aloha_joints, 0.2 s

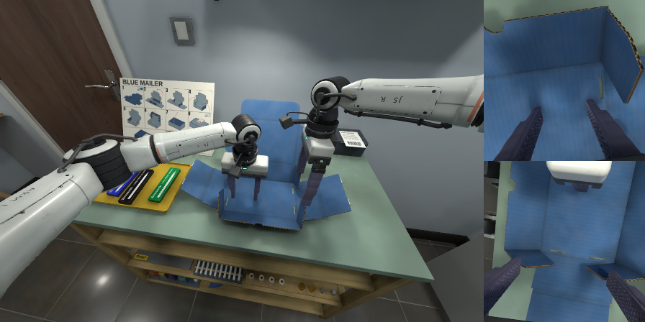R joints 106 18 -114 73 -64 81 -43, 514 -105 924, -11 0 -99, 99 2 -11, 125. L joints 75 18 -81 78 -105 91 -119, 511 69 835, 1 0 -100, -3 100 0, 64. Torso joints 343. Base. Head 10 42. Camera 148 15 1319, 73 13 -67, 17 -98 0
[1.309, 0.308, -1.420, 1.361, -1.834, 1.583, -2.078, 0.50, 1.845, 0.307, -1.992, 1.274, -1.125, 1.412, -0.743, 0.98, 0.343, 0.000, 0.000, 0.000, 0.174, 0.735]

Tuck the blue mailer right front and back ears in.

[1.286, 0.302, -1.434, 1.340, -1.846, 1.555, -2.088, 0.50, 1.825, 0.319, -2.003, 1.301, -1.127, 1.398, -0.735, 0.98, 0.341, 0.000, 0.000, 0.000, 0.174, 0.735]
